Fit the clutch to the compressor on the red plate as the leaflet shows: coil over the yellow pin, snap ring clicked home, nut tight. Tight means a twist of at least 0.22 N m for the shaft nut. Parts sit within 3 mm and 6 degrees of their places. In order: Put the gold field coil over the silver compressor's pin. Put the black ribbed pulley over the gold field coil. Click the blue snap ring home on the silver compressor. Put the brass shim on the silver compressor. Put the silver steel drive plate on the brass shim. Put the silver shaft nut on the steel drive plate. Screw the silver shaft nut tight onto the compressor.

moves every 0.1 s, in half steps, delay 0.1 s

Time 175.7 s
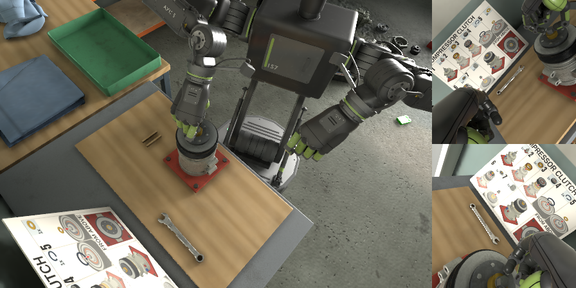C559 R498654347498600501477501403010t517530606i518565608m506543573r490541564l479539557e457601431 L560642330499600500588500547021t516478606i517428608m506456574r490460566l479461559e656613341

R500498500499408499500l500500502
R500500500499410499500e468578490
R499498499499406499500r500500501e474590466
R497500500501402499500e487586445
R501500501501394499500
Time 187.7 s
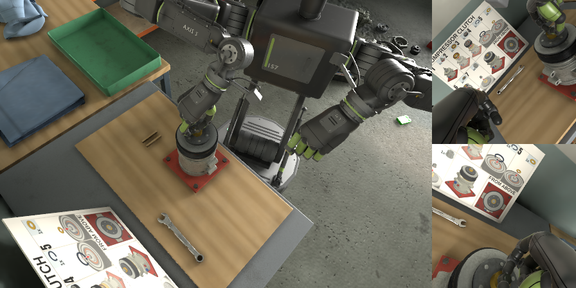C559 R499654348499600499415499447001t518537606i519561608m506545562r490543556l478542550e461606413 L560642330500600500588500547021t516478606i517428608m506456574r490460566l479461559e656613341

R502508504504538498500
R503506506503532500500
R503506506503516500500
R500506506t505527478
hold
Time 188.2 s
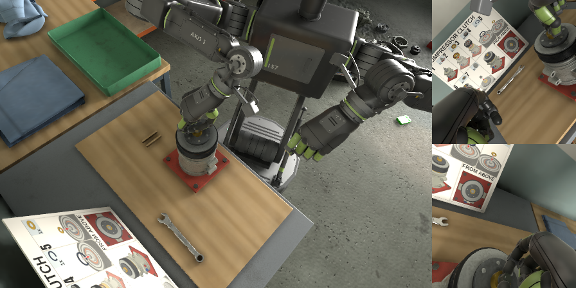C559 R499655348499600499405499469000t517538605i519562607m506545562r490543556l478542550e466604408 L560642330500600500588500547021t516478606i517428608m506456574r490460566l479461559e656613341

hold
R500506506504506498500
R502506507504518498500
R502504507504526498500
R503506506504528498500
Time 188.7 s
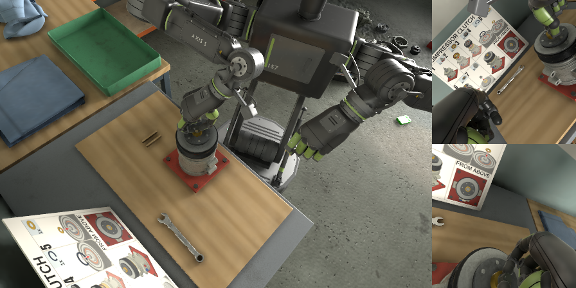C559 R499655348499600500403499474001t517538605i519562607m506545562r490543556l478542550e467604407 L560642330499600500588500547021t516478606i517428608m506456574r490460566l479461559e656613341

R503506506504524498500
hold
R502506507501504499500
hold
hold
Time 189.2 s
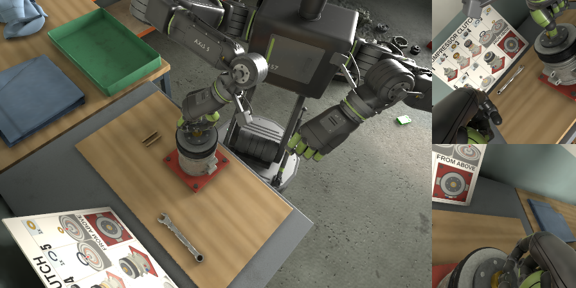C559 R500655347499600500401499489001t516538605i519562607m506545562r490543556l478542550e469604404 L560642330499600500588500547021t516478606i517428608m506456574r490460566l479461559e656613341

R500498503500500500500
hold
hold
hold
R500498503500500500500
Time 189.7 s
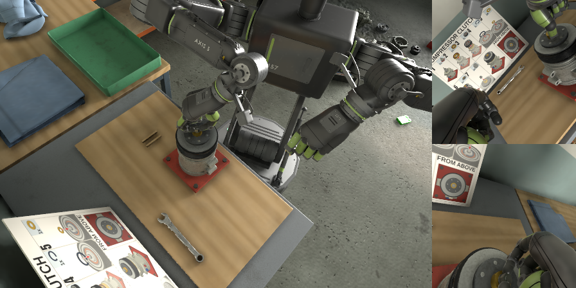C559 R499655347499600499401499489001t516538606i519562607m506545562r490543556l478542550e469604404 L560642330499600500588500547021t516478606i517428608m506456574r490460566l479461559e656613341

hold
hold
hold
Rt505521485i505474483
R500502506503502497500t502508496i501490496
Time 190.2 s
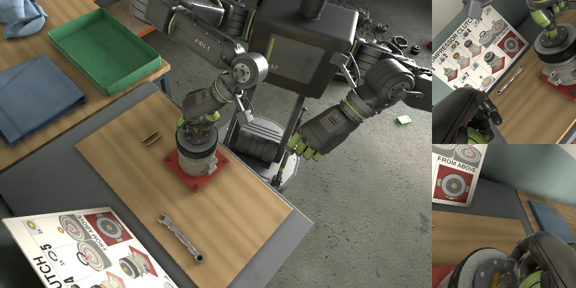C559 R499655347498600499401498488001t516538606i519562607m506545562r490543556l478542550e469604404 L560642330499600500588500547021t516478606i517428608m506456574r490460566l479461559e656613341

R502506507504504496500t500499500i500501500e503494503
Rt500497500i500504500
Rt500495500i499506501
Rt499481501i497518501m500499505r500498504l500498504
Ri496521502m500499506l500499503
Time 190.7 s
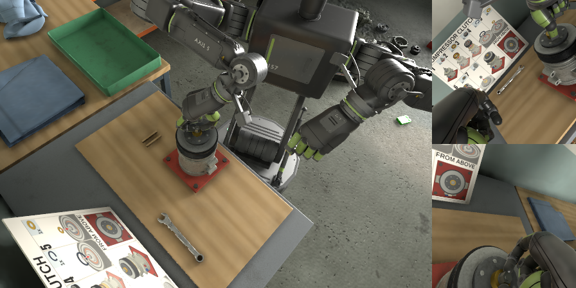C559 R500655348500600501401500490007t516533606i519565607m506545563r490543556l478542551e470603404 L560642330499600500588500547021t516478606i517428608m506456574r490460566l479461559e656613341

Rt499486502i496519501m500500506r500498507l501498506
Rt500495500i499503500m500500506l501499503
Ri501495499m500500506r500500502l500500502
R500498503t501500499r500500502l500500502
Rr500500502
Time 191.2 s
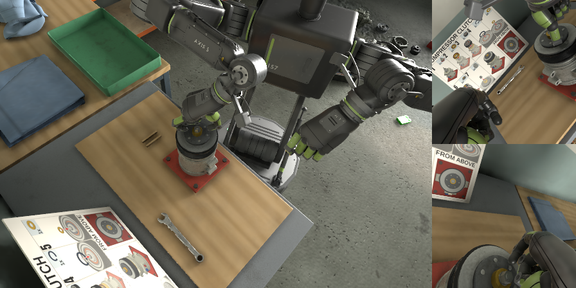C559 R500656348500600501401500490030t515517607i516579608m506544573r490541562l478540556e470603404 L560642330500600500588500547021t516478606i517428608m506456574r490460566l479461559e656613341

R500494503i500498500e506486505
R502474507r500500502l500500502e512468516
R505452515e517452529
R510432536499498499500r500499501e524436548
R515422554r500499501l501500501e527424568
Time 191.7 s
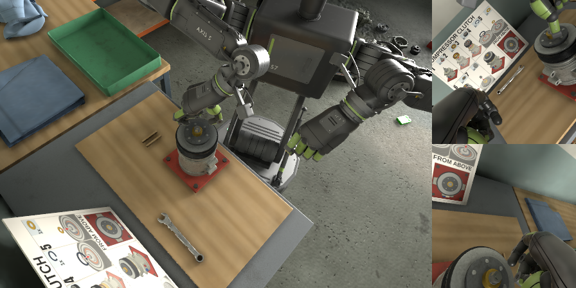C559 R500649350500600501401500490028t516517607i516577607m506544574r490541565l478539559e472597407 L560642330500600500588500547021t516478606i517428608m506456574r490460566l479461559e656613341

R519420568e531426579
R519422577e522446577
R518432573e507470563
R513442563e501482550
R509456549
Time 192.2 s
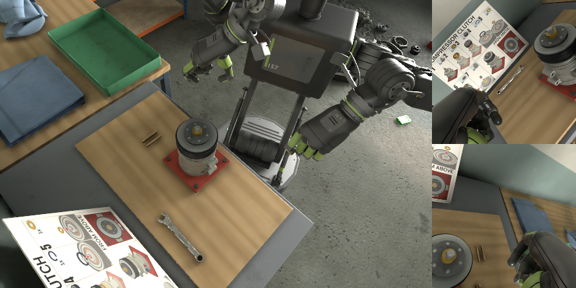C559 R505629369500600501401500490028t516517607i516577607m506544574r490540566l479539560e478581427 L560642330499600500588500547021t516478606i517428608m506456574r490460566l479461559e656613341

R507470534
R504484517
hold
hold
R500498500500498500500
